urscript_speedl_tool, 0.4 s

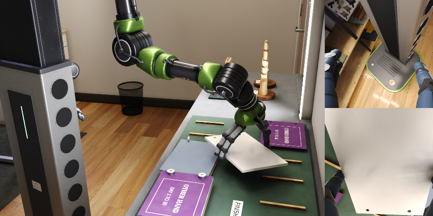R 228 526 966, -2 100 2, -93 -2 -37, 126, tips 0 -70 145, 12 93 135, -12 93 135. L -418 595 1372, 29 70 -65, -94 35 -4, 126, tips 0 75 145, 12 -74 147, -12 -74 147. Base. Camera 612, -1 37 93, 100 4 0

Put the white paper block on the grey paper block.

speedl(in_tool([-0.002, 0.001, -0.001, 0.00, 0.00, 0.00]), a=5) # right
rq_move(0) # right
set_thumb([0.000, 0.000, 0.000]) # right
set_index([0.000, 0.000, 0.000]) # right
set_middle([0.000, 0.000, 0.000]) # right
speedl(in_tool([0.000, 0.001, -0.001, 0.00, 0.00, 0.00]), a=5) # left
rq_move(0) # left
set_thumb([0.000, 0.000, 0.000]) # left
set_index([0.000, 0.000, 0.000]) # left
set_middle([0.000, 0.000, 0.000]) # left
set_base([0.247, 0.159, -0.495])
